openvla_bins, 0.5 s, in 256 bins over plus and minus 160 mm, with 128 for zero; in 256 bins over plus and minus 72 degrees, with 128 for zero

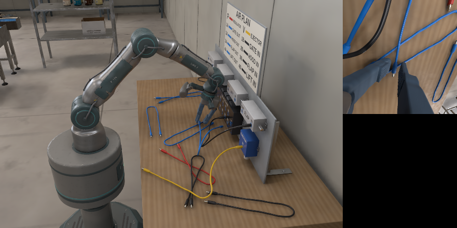R 140 30 1591, -26 82 51, -96 -28 -5, 23. Base. Camera 1663, -1 -87 -50

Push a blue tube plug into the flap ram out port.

128 139 133 128 128 128 32 128 128 128
